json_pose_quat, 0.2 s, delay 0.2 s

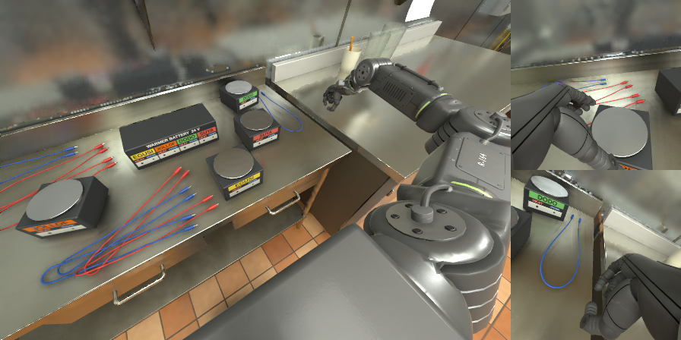R 522 -595 152, 5 16 -99, 93 -36 -1, 10, tips 15 23 91, 15 55 92, 5 37 62, -8 34 55, -18 33 50. L 561 360 211, 20 -50 -84, -94 -34 -3, 81, tips 13 10 103, 18 -89 104, 3 -90 105, -11 -90 102, -24 -88 86. Base. Head -30 51. Camera 118 -39 554, 54 -32 -78, -51 -86 0
{"right": {"position": [0.522, -0.595, 0.152], "rotation": [0.051, -0.821, -0.564, -0.068], "gripper": 0.010, "thumb": [0.015, 0.023, 0.091], "index": [0.015, 0.055, 0.092], "middle": [0.005, 0.037, 0.062], "ring": [-0.008, 0.034, 0.055], "little": [-0.018, 0.033, 0.050]}, "left": {"position": [0.561, 0.360, 0.211], "rotation": [0.152, 0.782, -0.556, 0.239], "gripper": 0.081, "thumb": [0.013, 0.010, 0.103], "index": [0.018, -0.089, 0.104], "middle": [0.003, -0.090, 0.105], "ring": [-0.011, -0.090, 0.102], "little": [-0.024, -0.088, 0.086]}, "base": [0.000, 0.000, 0.000], "head": [-0.530, 0.894]}

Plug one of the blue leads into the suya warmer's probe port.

{"right": {"position": [0.585, -0.552, 0.071], "rotation": [0.048, -0.710, -0.701, -0.052], "middle": [0.005, 0.037, 0.063]}, "left": {"rotation": [0.153, 0.781, -0.556, 0.239]}}
